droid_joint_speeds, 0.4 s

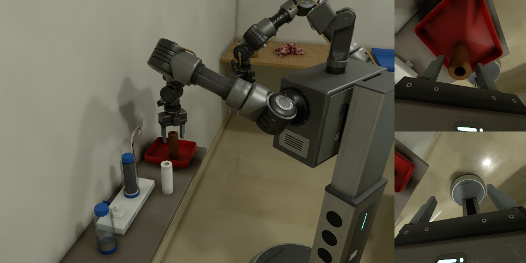R joints 137 -9 -129 102 -36 37 -158, 457 15 234, 0 0 -100, 0 -100 0, 110. L joints -61 146 39 103 -52 16 142, 531 332 109, 0 0 -100, -20 -98 0, 70. Torso joints 695. Base. Camera -529 1039 854, 68 -54 -49, -62 -79 0

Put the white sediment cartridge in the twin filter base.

[0.00, 0.00, 0.00, 0.01, 0.00, 0.00, 0.00, 0.00, 0.20, -0.01, 0.01, 0.04, -0.10, 0.15, 0.00, 0.37, 0.000, 0.000, 0.000, 0.000]
